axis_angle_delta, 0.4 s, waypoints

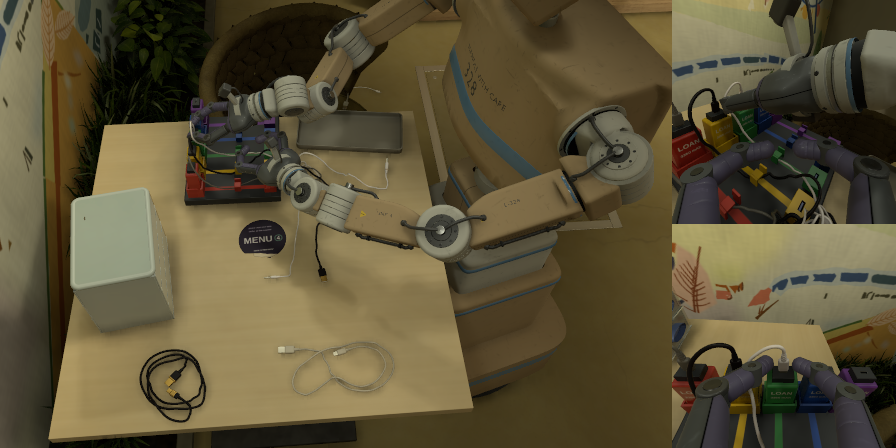R 639 -265 118, 85 -32 -41, -33 -94 6, 18, tips 0 -19 147, 0 16 147. L 536 -183 120, 29 -93 -21, -93 -32 15, 16, tips 0 16 130, 0 -17 131. Base. Camera 685 729 1124, -20 -53 -82, -94 34 1

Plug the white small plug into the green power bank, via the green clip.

right position: -0.1 -0.1 1.1; rotation: 0.57 -0.82 -0.07 0.1; gripper: 1.4; thumb: 0.0 0.3 -0.1; index: 0.0 -0.2 0.0
left position: 0.0 0.0 -0.1; gripper: 1.6; thumb: 0.0 0.0 0.0; index: 0.0 -0.1 0.0
base: 0.0 0.0 0.0
